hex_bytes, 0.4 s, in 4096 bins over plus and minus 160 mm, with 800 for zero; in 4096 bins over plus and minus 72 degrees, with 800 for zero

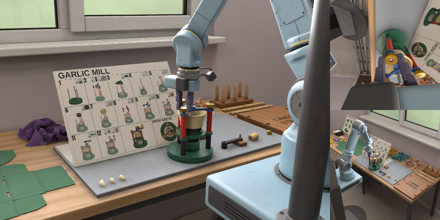R 71 305 1042, -1 100 0, -78 -1 62, 25. Base. Camera 1252, 0 29 96, 100 -1 0

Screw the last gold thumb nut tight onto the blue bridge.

87583C8038037F8D7DB72800800800
